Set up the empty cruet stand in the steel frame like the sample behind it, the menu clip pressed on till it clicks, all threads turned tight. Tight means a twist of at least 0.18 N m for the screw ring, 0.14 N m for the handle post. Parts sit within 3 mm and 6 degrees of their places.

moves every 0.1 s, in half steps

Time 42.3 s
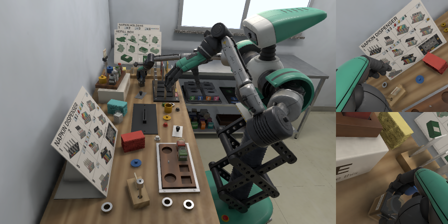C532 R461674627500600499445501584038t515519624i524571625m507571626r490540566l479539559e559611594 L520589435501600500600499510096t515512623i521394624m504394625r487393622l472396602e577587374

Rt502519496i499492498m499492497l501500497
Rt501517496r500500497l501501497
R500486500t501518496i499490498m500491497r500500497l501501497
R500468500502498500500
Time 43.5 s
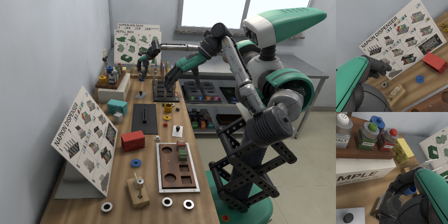C532 R467646598499600500430499571035t515521624i524571625m507571625r490542556l478541552e568602604 L520589435501600500600499510096t515512623i521394624m504394625r487393622l472396602e577587374

R528492363500478498500i499491498r500502499l500501499e495496497
R527496361500478498500e489500491
R529500361498476498500
R531502360498476498500
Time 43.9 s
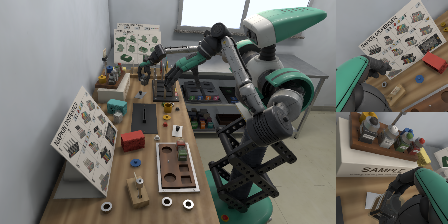C532 R472645573499600500421499561035t515521624i524571625m507571625r490543556l478542551e566602603 L520590435501600500600499510096t515512623i521394624m504394625r487393622l472396602e577587374

R534500362500476498500
R536502364500476498500
R538500366498476500500e465506468
R542500367498476500500
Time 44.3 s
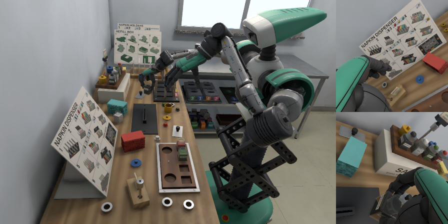C532 R480645542499600500411499545035t515521624i524571625m507571625r490543556l478542551e560604597 L520589435501600500600499510096t515512623i521394624m504394625r487393622l472396602e577587374

R546498367500474498500
R549500368500474498500
R551500370500476498500e458510445
R553502374500478500500e459506439
